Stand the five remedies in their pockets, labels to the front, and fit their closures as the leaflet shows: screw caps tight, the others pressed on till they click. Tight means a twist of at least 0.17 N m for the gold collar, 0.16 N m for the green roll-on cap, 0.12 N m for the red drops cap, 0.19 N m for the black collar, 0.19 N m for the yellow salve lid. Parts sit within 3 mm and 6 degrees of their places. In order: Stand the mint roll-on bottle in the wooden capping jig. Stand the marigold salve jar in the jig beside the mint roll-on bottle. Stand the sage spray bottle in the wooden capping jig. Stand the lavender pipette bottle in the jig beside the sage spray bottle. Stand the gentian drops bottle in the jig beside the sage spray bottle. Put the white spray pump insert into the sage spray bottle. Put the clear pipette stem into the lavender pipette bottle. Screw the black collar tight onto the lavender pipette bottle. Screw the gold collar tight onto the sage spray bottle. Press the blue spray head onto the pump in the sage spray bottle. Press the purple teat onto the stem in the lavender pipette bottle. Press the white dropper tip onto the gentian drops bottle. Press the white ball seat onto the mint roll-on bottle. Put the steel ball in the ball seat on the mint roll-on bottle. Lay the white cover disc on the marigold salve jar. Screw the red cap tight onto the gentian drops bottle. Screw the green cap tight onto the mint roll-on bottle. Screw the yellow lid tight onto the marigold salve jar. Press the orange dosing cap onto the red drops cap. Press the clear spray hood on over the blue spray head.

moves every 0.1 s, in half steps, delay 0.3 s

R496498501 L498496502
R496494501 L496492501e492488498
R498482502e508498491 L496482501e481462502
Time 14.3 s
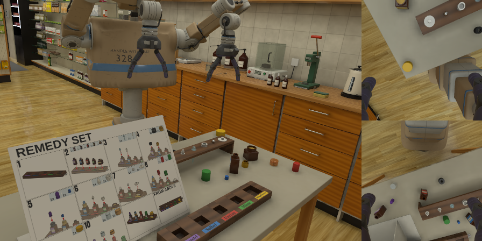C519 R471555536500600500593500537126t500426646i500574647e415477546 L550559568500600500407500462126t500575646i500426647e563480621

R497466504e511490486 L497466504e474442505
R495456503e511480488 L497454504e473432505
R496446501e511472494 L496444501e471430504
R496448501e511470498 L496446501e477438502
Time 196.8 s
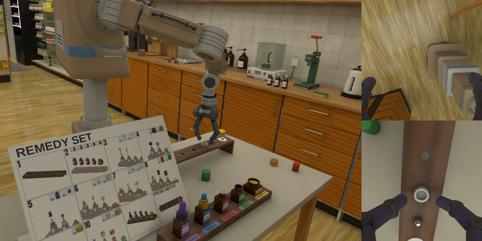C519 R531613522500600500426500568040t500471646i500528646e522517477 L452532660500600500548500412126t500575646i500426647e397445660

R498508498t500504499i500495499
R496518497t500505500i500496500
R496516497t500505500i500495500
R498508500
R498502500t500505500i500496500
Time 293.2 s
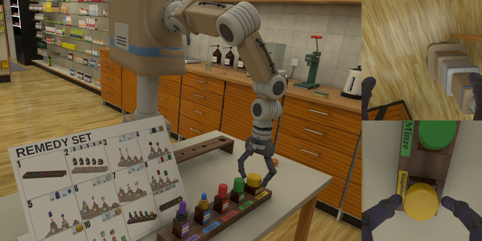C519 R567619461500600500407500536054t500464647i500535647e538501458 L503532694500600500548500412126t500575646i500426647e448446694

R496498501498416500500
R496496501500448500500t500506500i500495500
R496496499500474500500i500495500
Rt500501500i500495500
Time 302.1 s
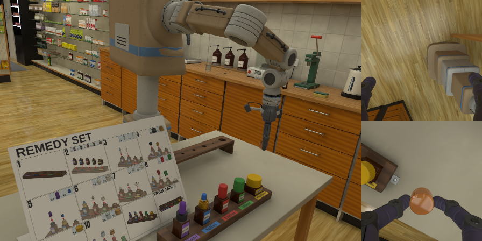C519 R576600484501600500525500597027t500478646i500521646e536499457 L503532694500600500548500412126t500575646i500426647e448446694

R422496401500494500500e424468483
R424496401500494500500e431476488
R424496401500496500500
R430498410498496500500
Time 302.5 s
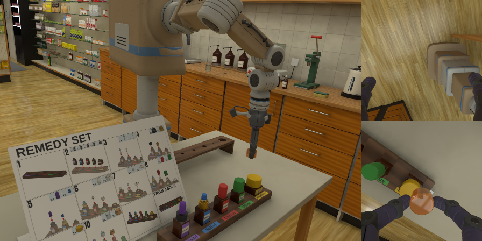C519 R559599462500600500522500598027t500478646i500521646e518492451 L503532694500600500548500412126t500575646i500426647e448446694

R437500420498494500500
R448504434
R459510449500498500500
R475516471
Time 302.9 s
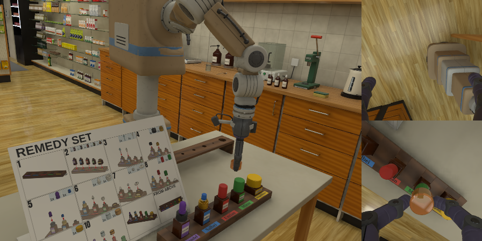C519 R544599441500600500518500598027t500478646i500521646e507487451 L503532694500600500548500412126t500575646i500426647e448445694

R488516487
R495508497
R496500499498500500500
hold
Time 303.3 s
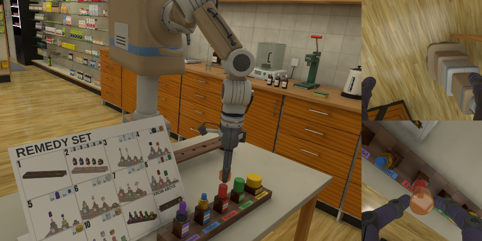C519 R537602432500600501516499599027t500478646i500521646e507489450 L503532694500600500548500412126t500575646i500426647e448445694

hold
R498502502t500520492i500470487
R497510504500500498500t500526488i500463480
R497514504t500527488i500462480
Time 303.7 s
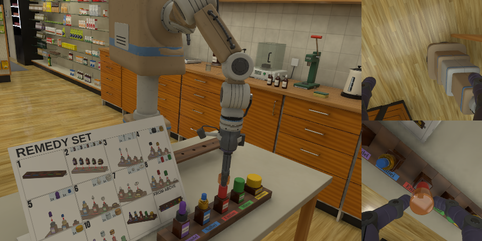C519 R537603431500600500516500599027t500478646i500521646e507489450 L503532694500600500548500412126t500575646i500426647e448445694

R498516502
R498516500
R498514500
R498512502
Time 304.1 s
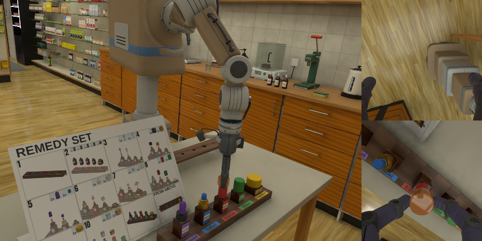C519 R537606432501600500516500599026t500479646i500521646e508492450 L503532694500600500548500412126t500575646i500426647e448445694

R498510502
R496510501
R496512501
R496512501
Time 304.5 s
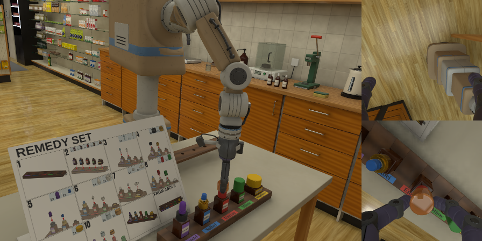C519 R537610432501600500516500599026t500479646i500521646e509494450 L503532694500600500548500412126t500575646i500426647e448445694

R496516499
R496516499
R496516501
hold
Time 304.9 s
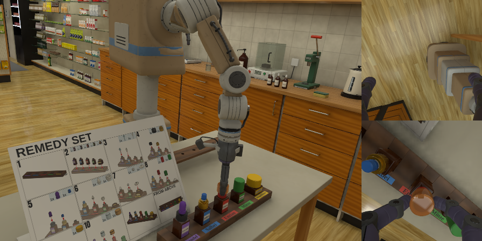C519 R537611432501600500516500599025t500479645i500521646e510495450 L503532694500600500548500412126t500575646i500426647e448445694

R496516499
hold
hold
R496506499
R496496499
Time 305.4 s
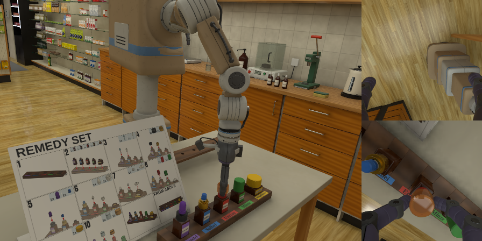C519 R537612432501600500516500599025t500479645i500521645e510495450 L502533694500600500548500412126t500575646i500426647e448445694

R496492499
R498486500
R498486502e490494500
R495488503500500500500e490500500
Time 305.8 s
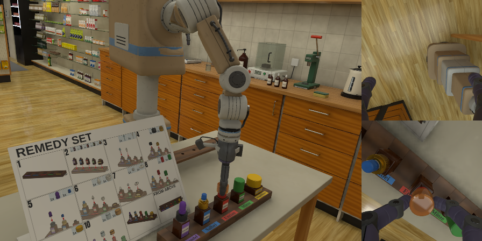C519 R537611432501600500516500599026t500479646i500521645e510494450 L503532694500600500548500412126t500575646i500426647e448445694

Re498502500
hold
hold
hold
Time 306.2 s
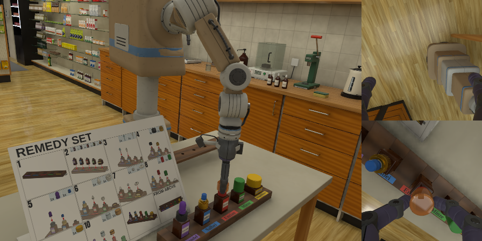C519 R537609432501600500516499599026t500479645i500521646e508494450 L503532694500600500548500412126t500575646i500426647e448446694

hold
R498502502
R498506500
R498506500
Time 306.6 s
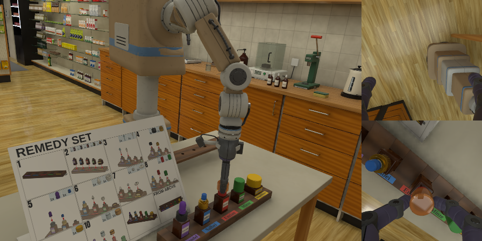C519 R537609432501600501516499599026t500479645i500521646e508494450 L503532694500600500548500412126t500575646i500426647e448446694

R498504502t500520492i500471487
R496500501t500507498i500489497
R496496501t500499500i500501500
R496494501t500497500i500503500
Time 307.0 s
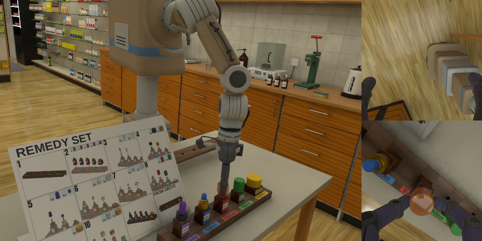C519 R537611432501600501516499599026t500479645i500521646e509495450 L503532694500600500548500412126t500575646i500426647e448446694

R496490499t500496500i500504500
R498478500t500493500i500507500
R499466504
R500458518500496500500
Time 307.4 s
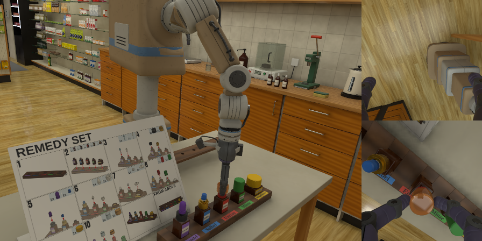C519 R537610432501600500516500599033t500475646i500524646e509494450 L503532694500600500548500412126t500575646i500426647e448446694

R507456538500490500500t500499500
R515470566500478500500
R522484594502466500500
R526494611502460500500
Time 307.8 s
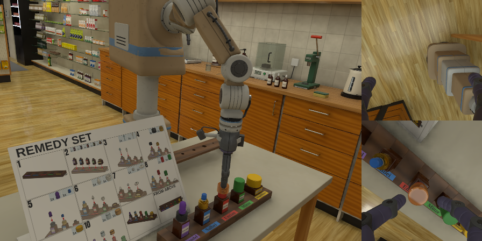C519 R538602436501600500513500599044t500469646i500530646e506488450 L503532694500600500548500412126t500575646i500426647e448446694

R527498620500456500500e529510500
R528498622500456500500
R528498624500456500500
R526498622502456500500
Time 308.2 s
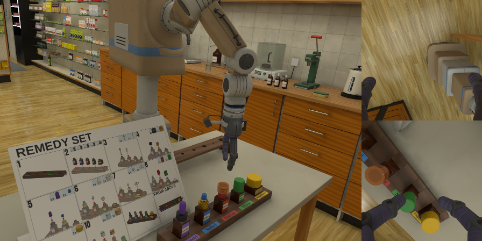C519 R544601458500600500484500599044t500469646i500530646e510487451 L503532694500600500548500412126t500575646i500426647e449445694

R527496620502456500500
R526498611500456500500
R523498600500454500500
R518500583500456500500
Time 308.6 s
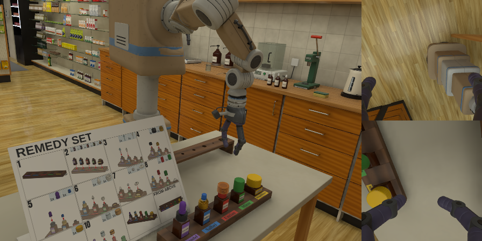C519 R551601488500600500448500586044t500469646i500530646e525493453 L503532694500600500548500412126t500575646i500426647e448445694

R514504564500460500500
R507508544500470500500
R501510525500480500500
R498506512
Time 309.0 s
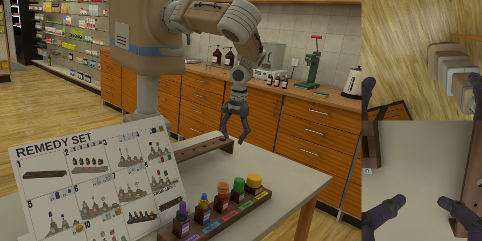C519 R555602505500600500424500565044t500469646i500530646e541502460 L503532694500600500548500412126t500575646i500426647e448445694

hold
R498498500
hold
hold
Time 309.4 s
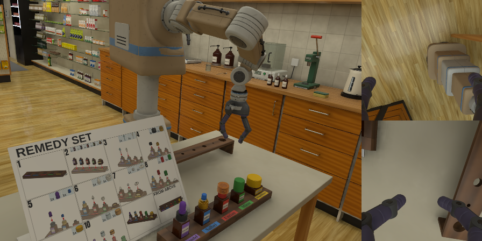C519 R556603507500600500420500560044t500469646i500530646e545504463 L503532694500600500548500412126t500575646i500426647e448445694

hold
B499502497
B494508487
B487516473
R491494502500498498500 B480524460
B475531449
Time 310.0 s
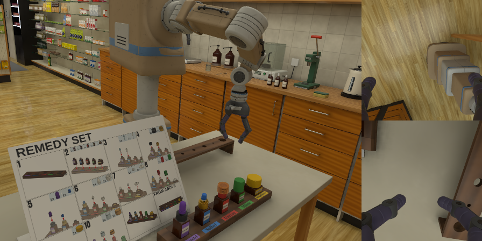C519 R555603506500600500421500561044t500469646i500530646e541504462 L503532694500600500547500412126t500575646i500426647e448445695

B471537439
B468541433
B467543428
B466544427
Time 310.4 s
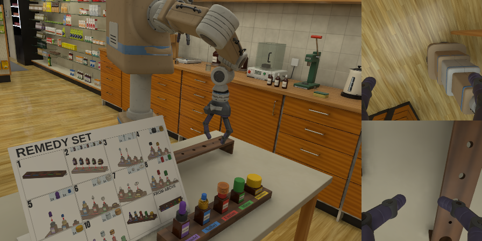C519 R530603501501600500429500571044t500469646i500530646e507504459 L503532694500600500535500406126t500575646i500426647e449445704

B468541433
B470540436
B475533446
B478527455
